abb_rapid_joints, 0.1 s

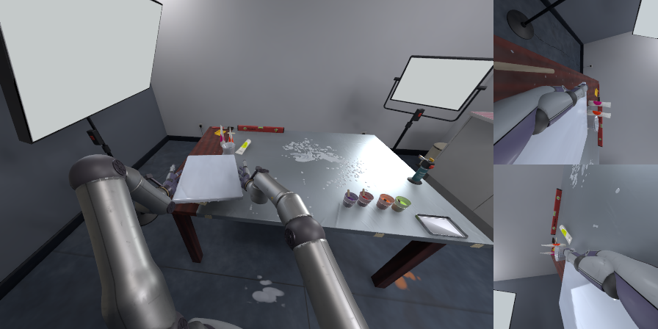R joints -37 83 37 86 10 24, 634 392 936, 14 98 17, 77 1 -64, 38, tips 75 96 95, 32 145 119, 5 156 125, -21 147 120. L joints 45 30 121 -38 -56 127, 525 583 936, 93 -30 19, -35 -69 64, 37, tips 76 -97 95, 32 -145 119, 6 -155 127, -21 -147 120. Camera 50 36 1459, 73 33 -59, 41 -91 0
T_ROB_R: MoveAbsJ [-37.4,82.9,37.0,86.5,9.8,23.7], vmax, fine, tool0;
T_ROB_R: g_MoveTo 38.0;
T_ROB_R: Set_thumb [75.5,96.5,95.3];
T_ROB_R: Set_index [31.8,145.3,118.7];
T_ROB_R: Set_middle [5.5,156.5,124.6];
T_ROB_R: Set_ring [-20.7,146.5,119.8];
T_ROB_L: MoveAbsJ [45.3,29.5,121.2,-37.7,-56.4,127.4], vmax, fine, tool0;
T_ROB_L: g_MoveTo 36.9;
T_ROB_L: Set_thumb [75.7,-96.6,95.4];
T_ROB_L: Set_index [31.8,-145.3,118.8];
T_ROB_L: Set_middle [5.5,-154.5,126.6];
T_ROB_L: Set_ring [-20.8,-147.1,119.8];

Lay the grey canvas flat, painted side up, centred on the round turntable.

T_ROB_R: MoveAbsJ [-38.0,83.4,36.8,83.6,8.4,24.4], vmax, fine, tool0;
T_ROB_R: g_MoveTo 36.7;
T_ROB_R: Set_thumb [75.4,96.3,95.4];
T_ROB_R: Set_index [32.2,145.4,118.6];
T_ROB_R: Set_middle [5.5,153.7,127.3];
T_ROB_R: Set_ring [-20.9,144.2,121.4];
T_ROB_L: MoveAbsJ [44.4,30.2,121.1,-35.5,-55.7,123.3], vmax, fine, tool0;
T_ROB_L: g_MoveTo 36.0;
T_ROB_L: Set_thumb [75.6,-96.5,95.5];
T_ROB_L: Set_index [31.9,-144.2,120.5];
T_ROB_L: Set_middle [5.5,-155.2,126.7];
T_ROB_L: Set_ring [-20.4,-147.0,119.2];
